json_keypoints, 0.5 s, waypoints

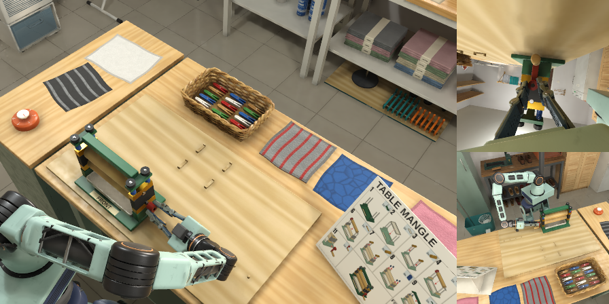R 299 -207 91, 39 88 -25, -88 28 -38, 21. Base. Camera -270 -619 1253, 58 20 -79, 37 -93 3
{"arm": {"points": [251.4, -312.6, 121.5, 316.8, -212.5, 99.0, 280.4, -200.7, 83.4]}, "base": [0.0, 0.0, 0.000]}

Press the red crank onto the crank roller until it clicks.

{"arm": {"points": [254.6, -300.8, 122.0, 315.3, -199.2, 96.7, 288.6, -190.6, 85.4]}, "base": [0.3, -0.3, 0.000]}
